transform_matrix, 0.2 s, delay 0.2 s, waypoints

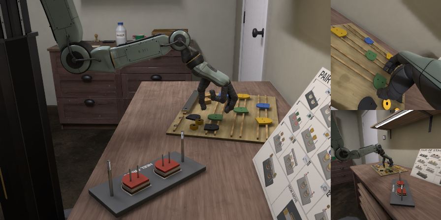R 603 147 61, 0 -1 -100, 100 2 0, 62, tips 19 15 149, 31 96 150, 8 97 150, -13 48 80. Base. Camera 737 -925 452, -27 90 -35, 96 28 -2
matrix: -0.016 1.000 0.003 0.603 1.000 0.016 -0.005 0.147 -0.005 0.003 -1.000 0.061; gripper: 0.062; thumb: 0.019 0.015 0.149; index: 0.031 0.096 0.150; middle: 0.008 0.097 0.150; ring: -0.013 0.048 0.080
base: 0.000 0.000 0.000

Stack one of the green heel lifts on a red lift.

matrix: -0.016 1.000 0.002 0.602 1.000 0.016 -0.006 0.147 -0.006 0.002 -1.000 0.036; gripper: 0.064; middle: 0.008 0.098 0.150
base: 0.000 0.000 0.001
